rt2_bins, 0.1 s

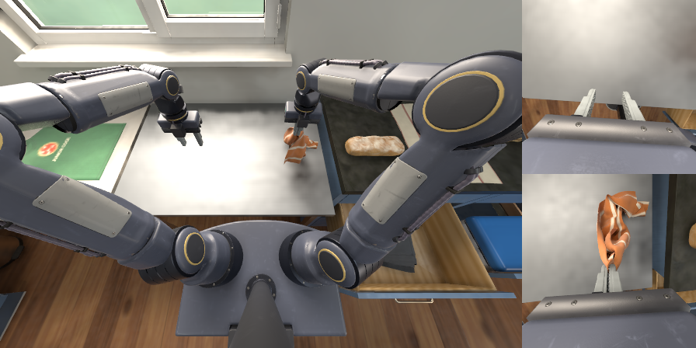R 475 -133 608, 8 0 -100, -6 -100 0, 2. L 421 241 615, 0 0 -100, 0 -100 0, 48. Base. Head 0 62. Camera 37 0 1102, 47 0 -88, 0 -100 0

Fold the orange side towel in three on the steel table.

0 131 131 143 128 124 129 243 128 128 128 128 128 128 143 128 128 128 128 128
